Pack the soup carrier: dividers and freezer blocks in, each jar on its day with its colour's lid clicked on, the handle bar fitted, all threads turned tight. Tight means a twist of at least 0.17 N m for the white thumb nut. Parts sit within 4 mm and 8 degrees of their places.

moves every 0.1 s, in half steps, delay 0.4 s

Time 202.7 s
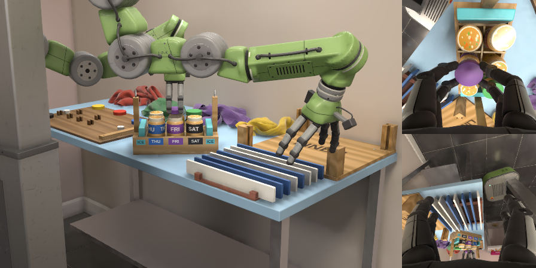C516 R563594547479594528421500439126t518426647i518574647m482574647r482426647e501538549 L477597667499600500496500600036t519525645i518474646m482474646r482526646e411560637

L496514498i502545475m502545475r502455475e499504498
L496514498i502545475m502545476r502455476
L497520500i502545475m502545476r502455476
L497526500i502545475m502545476r502455476
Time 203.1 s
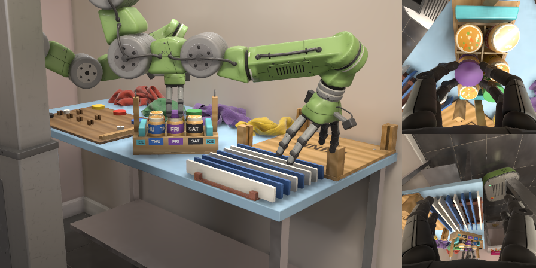C516 R563594548479594528421500439126t518426647i518574647m482574647r482426647e501537549 L477600667499600500496500600036t519525645i518474646m482474646r482526646e410561637

L496536501i502545475m502545476r502455476
L494542499
L494542499
L496538501
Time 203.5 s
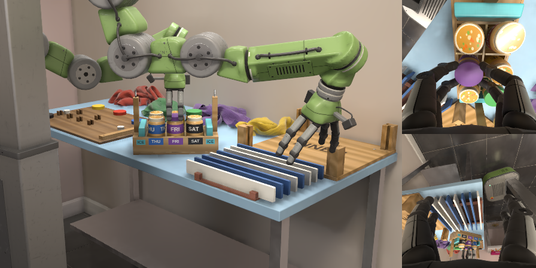C516 R562594547479594528421500439126t518426647i518574647m482574647r482426647e501537549 L477603667500600500496500600035t519525645i518474646m482474645r482526646e410562637

L496522501
L496506501
L496494501
L496484501
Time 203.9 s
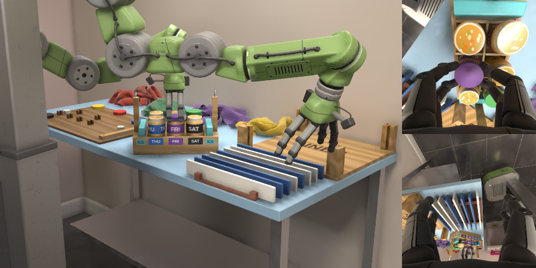C516 R562594547479594528421500439126t518426647i518574647m482574647r482426647e501538549 L477604667501600501496499600035t519525645i518475644m482475645r482526645e410563637

L494484499
hold
L495492496
hold
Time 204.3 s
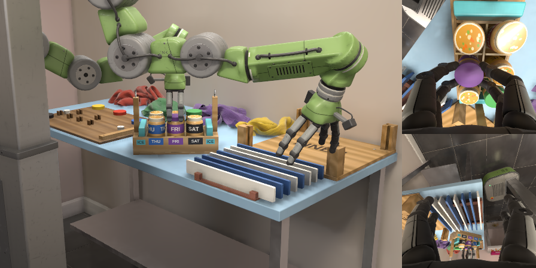C516 R563594548479594528421500439126t518426647i518574647m482574647r482426647e501538549 L477603667499600500496500600035t519525645i518475645m482474645r482526646e410562637

hold
L501504502
L501508502t499473490i500538483m500538483r500461482
L500508500t499479493i500530489m500530489r500469488
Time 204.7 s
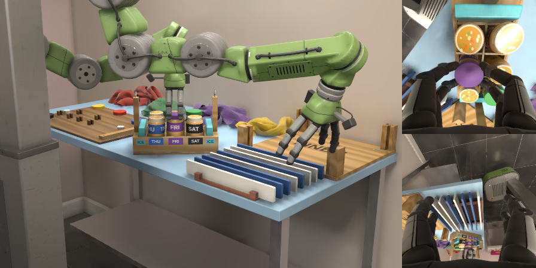C516 R562594547479594528421500439126t518426647i518574647m482574647r482426647e501537549 L477601667499600500496500600035t519525645i518475645m482474645r482526646e410561637

L497506500t499483495i500525492m500525492r500474491
L497500500t499486496i500522493m500522493r500478493
Lt499488497i500519494m500519494r500480494
Lt499489497i500517495m500517495r500482494
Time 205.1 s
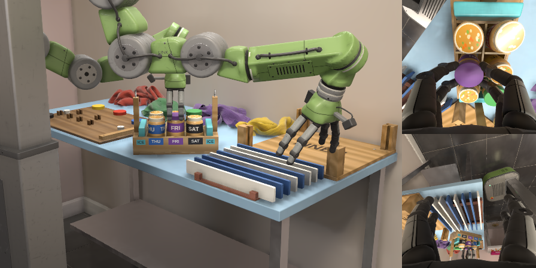C516 R563594548479594528421500439126t518426647i518574647m482574647r482426647e501537549 L477603667499600500496500600035t519526645i518474645m482474645r482526646e410562637

Lt499489497i500516496m500515496r500483495
L497502500t499492498i500512497m500511497r500488497
Lt500497499i500504499m500504499r500495499
Lt500501500i500499500m500499500r500501500
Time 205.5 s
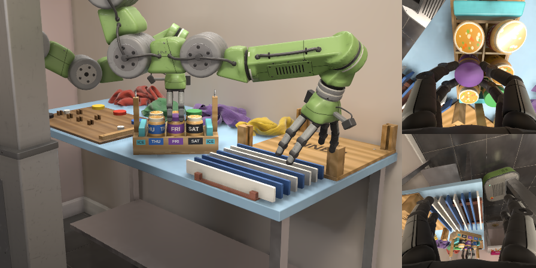C516 R562594547479594528421500439126t518426647i518574647m482574647r482426647e501537549 L477603667499600500496500600037t519526646i518474646m482474646r482526646e410562637

Lt500501500
Lt500502500i500499500m500499500r500502500
L497502500t500502500i500498500m500498500r500502500
Lt500505500i500495500m500495500r500506500
Lt499506500i500494500m500494500
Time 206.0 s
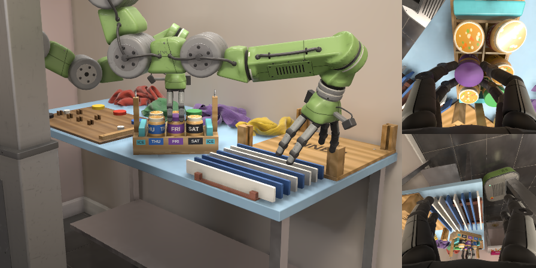C516 R562594547479594528421500439126t518426647i518574647m482574647r482426647e501537549 L478603667499600500496500600041t520528646i518472646m482472646r482528646e410562637

Lt499504500i500494500r500504500
Li500497500
Li500500501
Lm500500501
